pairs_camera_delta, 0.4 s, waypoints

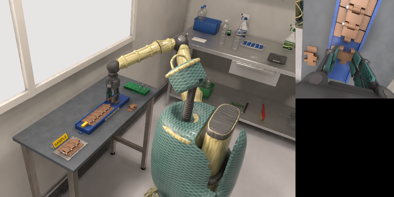R -236 -8 1839, -9 83 55, -87 -34 36, 42. Base. Camera 1100, 9 -83 -55

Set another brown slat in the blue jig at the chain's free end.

position x=+5 y=+11 z=-2 rotation rx=-0.3 ry=+0.0 rz=-0.2 grip=-9 | base forward=+0 left=+0 turn_left=+0.0
